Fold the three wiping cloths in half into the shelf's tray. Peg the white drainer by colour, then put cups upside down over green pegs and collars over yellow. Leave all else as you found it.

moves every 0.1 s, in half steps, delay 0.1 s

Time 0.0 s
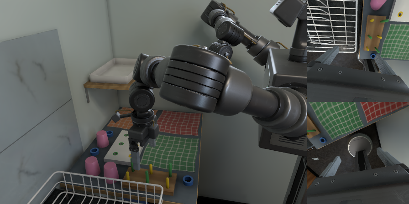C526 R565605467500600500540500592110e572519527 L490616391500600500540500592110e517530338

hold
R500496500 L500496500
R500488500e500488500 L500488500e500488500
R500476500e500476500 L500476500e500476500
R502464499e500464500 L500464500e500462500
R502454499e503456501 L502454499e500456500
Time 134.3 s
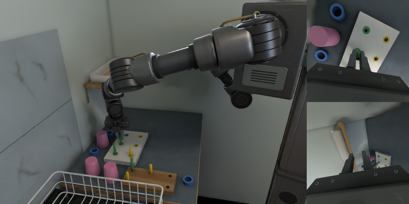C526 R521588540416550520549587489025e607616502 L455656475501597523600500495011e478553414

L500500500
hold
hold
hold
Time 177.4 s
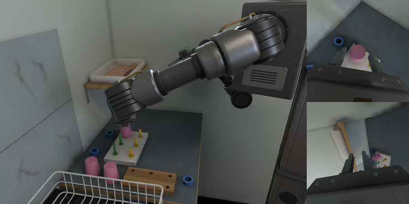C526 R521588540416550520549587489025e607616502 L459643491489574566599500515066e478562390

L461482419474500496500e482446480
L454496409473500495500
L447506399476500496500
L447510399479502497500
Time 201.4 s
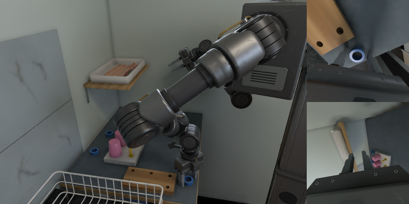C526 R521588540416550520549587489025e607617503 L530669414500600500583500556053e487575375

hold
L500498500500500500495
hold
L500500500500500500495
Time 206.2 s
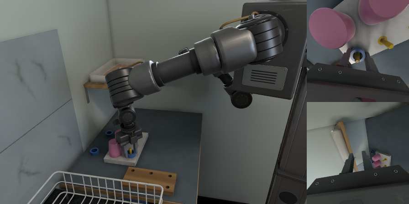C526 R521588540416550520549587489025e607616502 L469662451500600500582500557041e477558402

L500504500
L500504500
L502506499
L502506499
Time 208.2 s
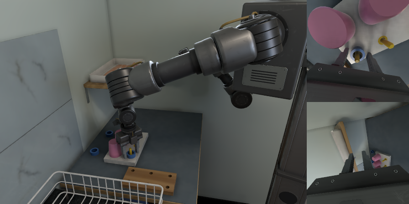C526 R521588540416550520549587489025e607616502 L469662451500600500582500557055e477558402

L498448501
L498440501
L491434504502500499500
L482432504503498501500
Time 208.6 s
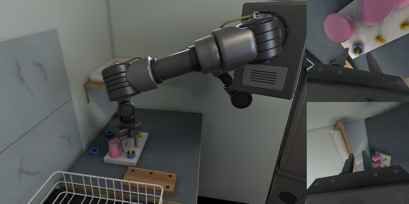C526 R521588540416550520549587489025e607616502 L469655451500600500582500557055e475552399

L463432510506496504500
L446438516507494506500e489454496
L425456523510490507500
L412476529510486507500
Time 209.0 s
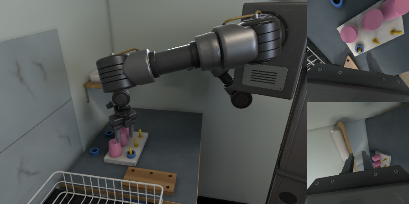C526 R521588540416550520549587489025e607616502 L464641452498600503581500559055e473544396

L406490530510484507500
L404494530508486507500
L412498529508488507500
L421500525506490508500
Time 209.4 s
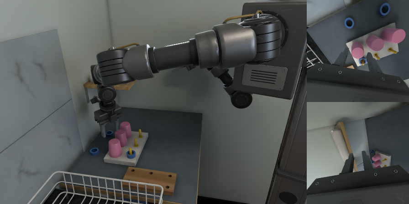C526 R521588540416550520549587489025e607616502 L445636459493599510575499566055e473542402

L429500523505492506500
L437500520504494505500
L445502519504494505500
L456504514502494504500
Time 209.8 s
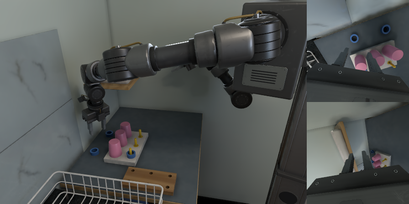C526 R521588540416550520549587489025e607616502 L432636463489599512571499570055e475544412

L469502510
L481498506
L491498504501500502500
hold
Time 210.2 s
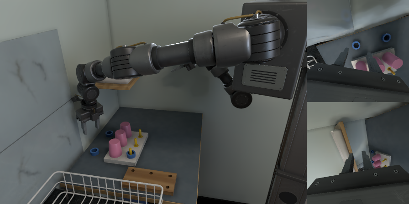C526 R521588540416550520549587489025e607616502 L423637465487598513569499573055e478546422

hold
hold
hold
R501504502 L501504502
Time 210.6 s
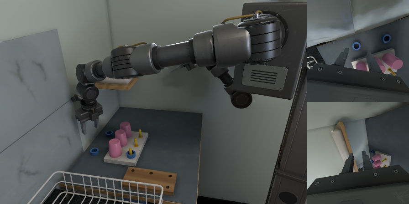C526 R521588540416550520549587489025e607616502 L423637465487598513569499572055e478546422

R500514500e500514500 L500514500e499510498
R500530500e501532502 L500530500e498526496
R500546500e501546502 L499546498e498542496
R500556500e493546485 L501556502e502554505
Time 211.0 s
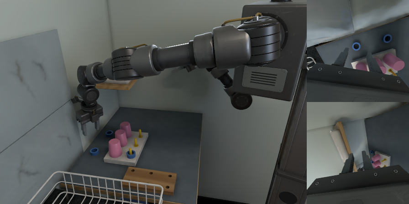C526 R521590540416550520549587489025e607619502 L423639465487598513569500572055e478548422

R500556500e493544484 L501554502e504554505
R500552500e495544489 L500550500e502552504
R501546502e501546502 L499544498e499546498
R501546502e502546504 L500544500e499544498
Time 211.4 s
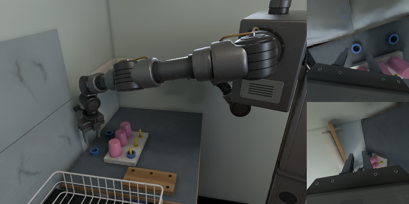C526 R521600540416550520549587489025e606628499 L423649466487598513569499572055e479558423

R501546502e501546502 L500546500e500546500
R500548500e500546500 L500548500e500548500
R500542500e502546505 L500542500e498544496
R499532498e508548523 L500530500e494534492
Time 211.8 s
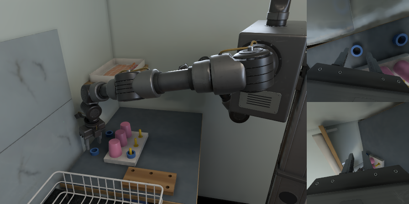C526 R521611540416550520549587489025e606637500 L423660465487598513569500572055e479568423

Re506530519 L500514500
hold
hold
hold
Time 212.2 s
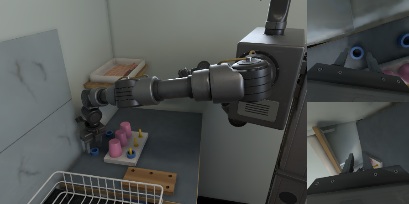C526 R520615540416550520549586489025e607643503 L423664465487598513569499572055e478572422

hold
hold
L501506502
L501510502
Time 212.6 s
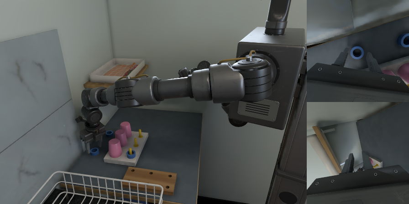C526 R520615540416550520549587489025e607643502 L423664465487598513569500573055e478572422

L500516500
L500520500
L499520498500498500500
L499516498
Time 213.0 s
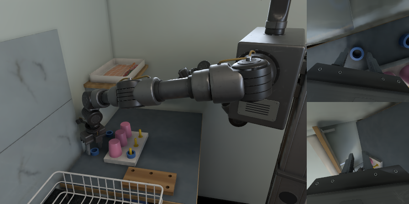C526 R521615540416550520549587489025e607643502 L423666466487598514569499572055e479574424

L500508500
hold
hold
hold
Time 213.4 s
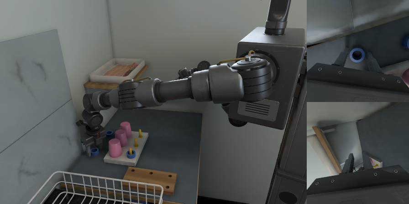C526 R521615540416550520549587489025e607643502 L423668465486598513568500573055e481576426

L500500500498500501495
hold
hold
hold
L500498500500500500495
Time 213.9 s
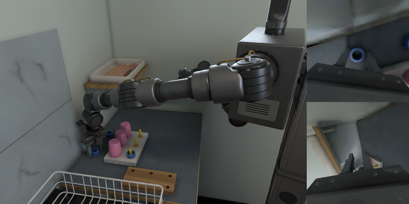C526 R521615540416550520549587489025e607643502 L423668465486598512568500573050e481576426

hold
L500500500500500500495
hold
L500500500502500499495
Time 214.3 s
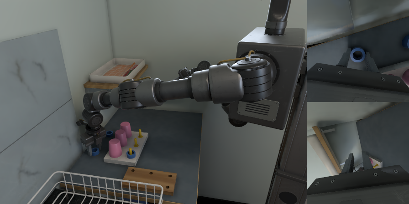C526 R520615540416550520549587489025e607643502 L423668465486598512568500573042e481576426

hold
hold
hold
L500498500
L500492500
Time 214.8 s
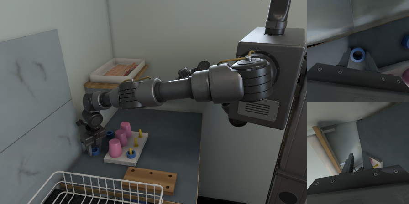C526 R521615540416550520549587489025e607643502 L423668465487598513568500573041e481576426

L502482499
L502472499499500503500
L502462499
L504456498
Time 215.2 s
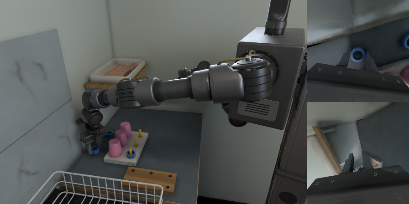C526 R520615540416550520549587489025e607643502 L423665465486598513568500573041e479573423

L506452499
L510450498
L513442499
L516434497
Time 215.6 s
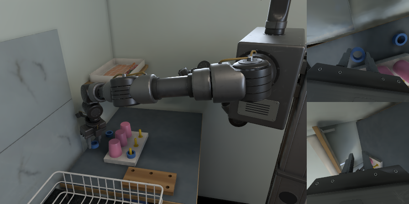C526 R520615540416550520549587489025e607643502 L423658465485598513568501573041e475567416

L523426498
L536428497499502498500e488450459
L555446501499506498500
L572468504499508498500
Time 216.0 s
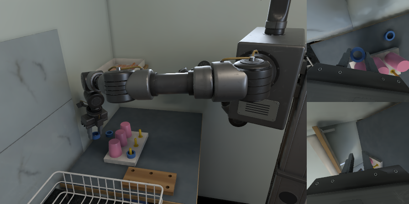C526 R520615540416550520549587489025e607643502 L427644465485598513568501573041e473558408

L582486507500510500500
L586496505499510498500
L588500504501510497500
L588500506501510497500e499500483
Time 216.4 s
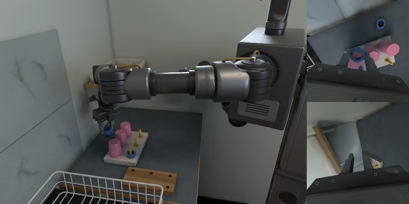C526 R520615540416550520549587489025e607644503 L443638466485598513573501568041e471556401

L587502507500510500500e499486492
L583508508500510500500e500486504
L577522511499510498500e500500511
R501500502 L568532515
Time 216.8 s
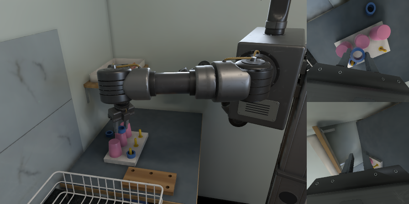C526 R520615540416550520549587489025e607643502 L460639467486598515577501564041e471554399

L555538515499504498500
L544538515500504500500
L528538509500504500500
L518538505
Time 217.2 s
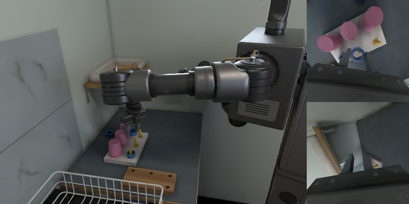C526 R521615540416550520549587489025e607643503 L471645470488598515580501561041e472559403

L507536501
L503538501
L500538500
L500538500
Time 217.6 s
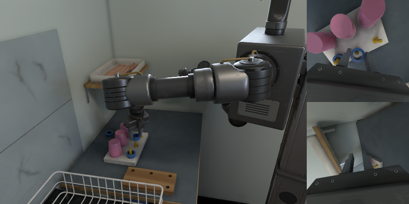C526 R521615540416550520549587489025e607643503 L474652470488598515580501560041e472564404

L499534498
L500530500
L502522499
L500514500
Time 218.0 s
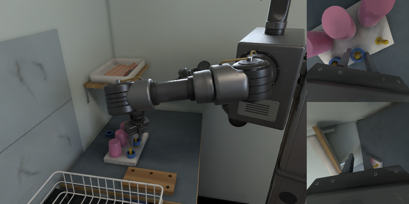C526 R521615540416550520549587489025e607643503 L474660470488598515580501560041e473569405

hold
hold
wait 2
L500502500
L500504500
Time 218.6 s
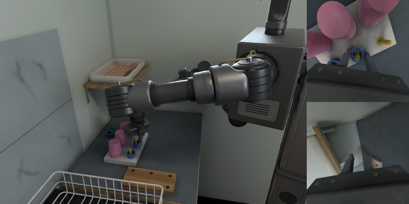C526 R521615540416550520549587489025e607643502 L474662470488598515580501560041e473570405

hold
L500504500
L500504500
L500504500
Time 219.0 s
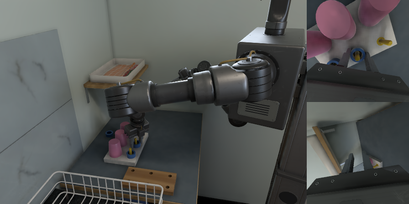C526 R521615540416550520549587489025e607643502 L474662470488598515580501560041e474570405

L500500500
hold
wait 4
L500500500500500500513
hold
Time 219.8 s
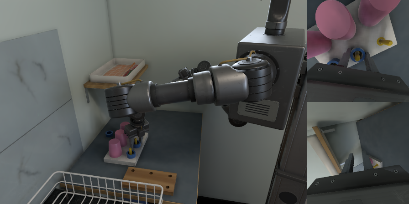C526 R521615540416550520549587489025e607643502 L474662470488598515580501560041e474571405

hold
hold
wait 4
L502496499
L502490499
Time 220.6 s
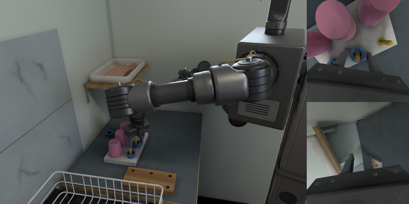C526 R521615540416550520549587489025e607643502 L474663470488598515580501560054e474571405

L502480499
L502470499
L503458497
L502450495
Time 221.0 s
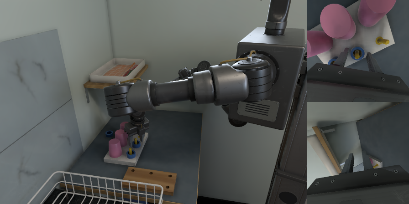C526 R521615540416550520549587489025e607643502 L474659470488598515580501560054e473569404

L498440496501502502500
L492434501503504501500
L479430507506510504500
L464432512511516504500
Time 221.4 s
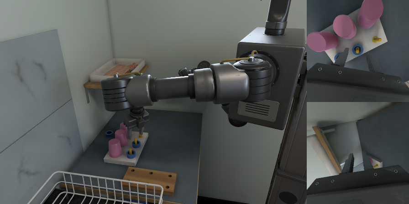C526 R521615540416550520549587489025e607643502 L474648470487598516581501559054e472562402

L454448519511524506500e496468471
L450468525513528505500e497478475
L449486532513532505500
L446496536515534504500
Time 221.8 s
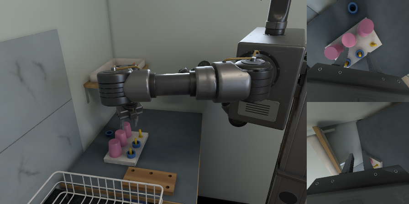C526 R521615540416550520549587489025e607643502 L467638472487596524587500549054e471556397

L442500537517534503500
L441500535518534505500
L444500536516532506500
L448502535516532506500
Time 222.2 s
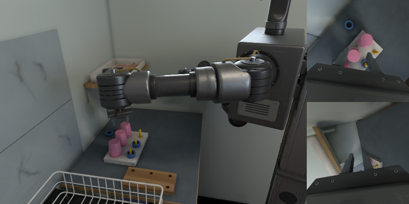C526 R521615540416550520549587489025e607643502 L454637480492592538597498524054e471557396

L454502534513528505500
L458504534512526503500
L463506539512524501500
L462510542511522500500
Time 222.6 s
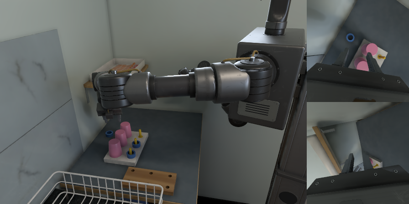C526 R521615540416550520549587489025e607643503 L446637486497589546600500506054e472559400

L463510543509522500500
L466508542509520500500
L473508537509518500500
L477506528506514499500
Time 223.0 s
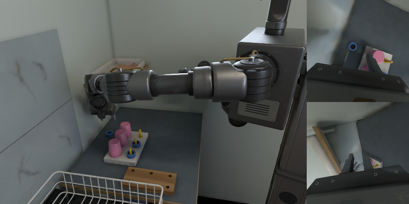C526 R521615540416550520549587489025e607644503 L437639495507585553599499489054e474562414

L484504518504510500500
L490502511503506501500
L495502504
hold
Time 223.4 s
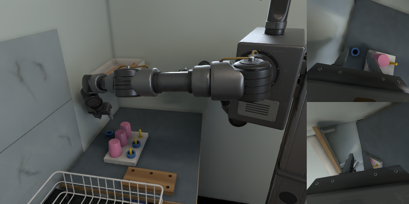C526 R521615540416550520549587489025e607643502 L434640500511583555598500481054e478564425

hold
hold
hold
R500504500 L501502502
R500516500e500516500 L500514500e498512495
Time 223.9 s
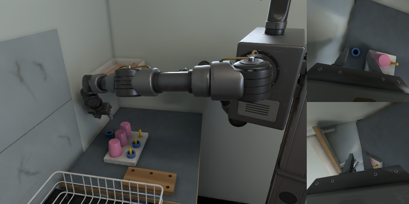C526 R521615540416550520549587489025e607643502 L434640500511583555598500481054e478564426

R500532500e501534502 L500532500e497530493
R500548500e499546498 L499550498e498548496
R501558502e492544482 L500558500e502556504
R500554500e496544486 L501554502e502552504
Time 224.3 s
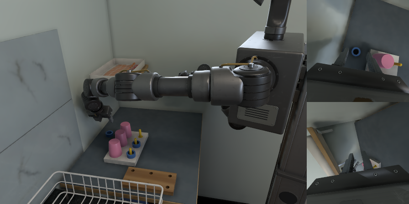C526 R521621540416550520549587489025e607649502 L434646500511583555598500481054e478569425

R500552500e497546493 L500550500e501550502
R500548500e501548502 L500546500e499548498
R501548502e501546502 L500546500e499548498
R500540500e505548511 L500540500e498542496
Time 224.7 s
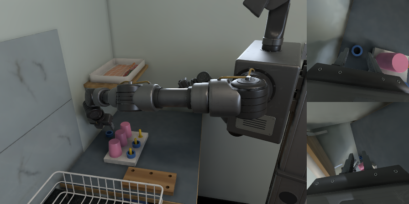C526 R521631540416550520549587489025e606658500 L434656500511583555598500481054e478579426

R500526500e505542522 L500526500e498532495
hold
hold
hold
